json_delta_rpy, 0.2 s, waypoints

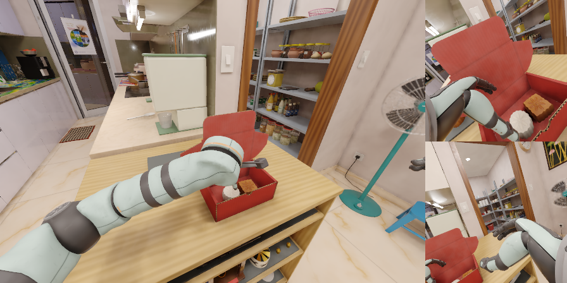R 403 -364 265, 56 75 -35, 83 -53 18, 50, tips 13 10 105, 18 71 106, 3 74 105. L 590 -77 127, 23 -30 -93, -96 -20 -17, 81, tips 13 10 103, 18 -87 105, 3 -89 105. Base. Camera 232 -7 436, 87 -5 -49, -5 -100 1

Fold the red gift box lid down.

{"right": {"position": {"x": 40.4, "y": 27.5, "z": 10.7}, "rotation": {"roll": -1.4, "pitch": -5.9, "yaw": 3.6}, "grip": 0.73, "thumb": {"thumb_x": 0.0, "thumb_y": -6.0, "thumb_z": -0.1}, "index": {"index_x": 0.0, "index_y": 3.9, "index_z": -0.1}, "middle": {"middle_x": 0.0, "middle_y": 1.5, "middle_z": 0.0}}, "left": {"position": {"x": -13.6, "y": 23.5, "z": 29.8}, "rotation": {"roll": 1.9, "pitch": -8.6, "yaw": 2.9}, "thumb": {"thumb_x": 0.0, "thumb_y": 0.8, "thumb_z": 0.0}, "index": {"index_x": 0.0, "index_y": -2.4, "index_z": -0.8}, "middle": {"middle_x": 0.0, "middle_y": -0.6, "middle_z": -0.1}}, "base": {"forward": 0.0, "left": -0.2, "turn_left": 0.0}}
